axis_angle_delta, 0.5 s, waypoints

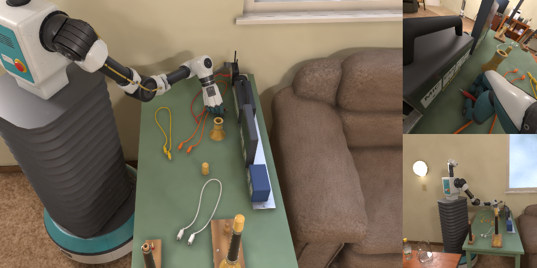R 437 -471 757, 19 -22 -96, -77 -64 0, 9, tips 18 30 107, 18 64 108, 6 43 73, -10 42 64, -22 40 58. Base. Camera -580 -967 1922, 56 33 -76, 52 -86 1

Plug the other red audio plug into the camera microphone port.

position: 0.2 0.1 0.0; rotation: -0.08 0.05 -1.00 6.3; gripper: 0.1; thumb: 0.0 0.5 0.0; index: 0.1 -0.5 0.0; middle: 0.0 0.0 0.1; ring: 0.0 -0.1 0.2; little: 0.1 0.0 0.1
base: 0.0 0.0 0.0
